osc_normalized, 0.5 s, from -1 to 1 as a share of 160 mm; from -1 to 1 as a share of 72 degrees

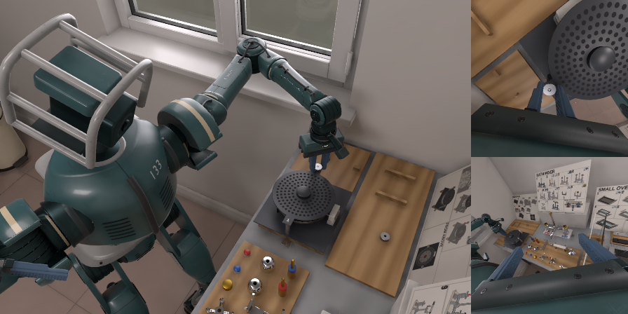R 316 -243 458, 56 68 -47, 73 -67 -10, 110. L 265 478 123, 0 0 -100, -52 -85 0, 23. Base. Camera 665 -185 994, -51 45 -74, 71 71 -6

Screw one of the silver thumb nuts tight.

[0.000, 0.000, 0.000, 0.000, 0.000, 0.000, -1.00, 0.000, 0.000, 0.000, 0.001, 0.000, -0.763, 0.74, 0.000, 0.000, 0.000]
